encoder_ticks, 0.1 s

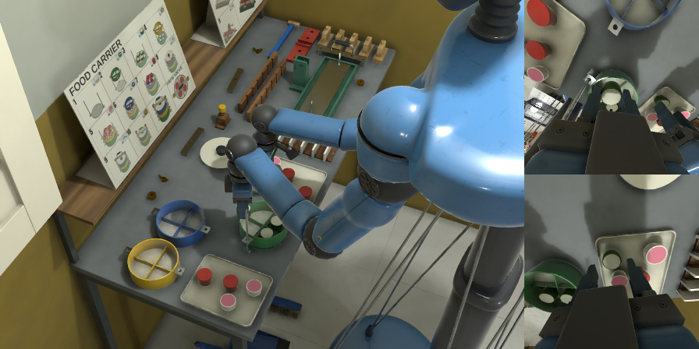R joints -12 21 66 0 -86 -2, 547 -119 884, 0 1 -100, 23 -97 -1, 54. L joints -21 16 82 0 -98 54, 505 52 936, -1 1 -100, 54 -84 -1, 37. Torso joints 827. Base. Camera -141 965 2315, 36 -56 -74, -84 -54 0
1916,2281,2798,2053,1064,2026,54,1806,2232,2978,2044,929,2661,37,827,0,0,2048

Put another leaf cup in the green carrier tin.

1916,2282,2790,2050,1073,2025,54,1789,2221,2987,2048,935,2774,35,827,0,0,2048
